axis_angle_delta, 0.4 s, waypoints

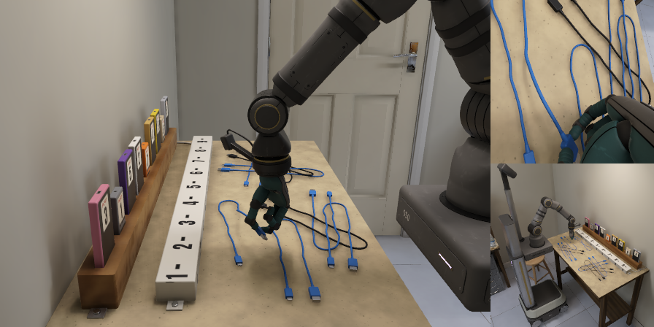R 447 -18 866, 41 36 -84, -68 -49 -55, 5, tips 15 26 90, 16 50 91, 5 38 53. Base. Camera 502 697 1243, -4 -94 -33, -100 4 1

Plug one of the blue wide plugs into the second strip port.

position: 2.7 -1.6 2.1; rotation: -0.21 -0.83 0.52 34.2; gripper: 0.0; thumb: 0.1 1.1 -0.5; index: 0.1 -1.1 -0.6; middle: 0.0 0.0 0.0
base: 0.0 0.0 0.0
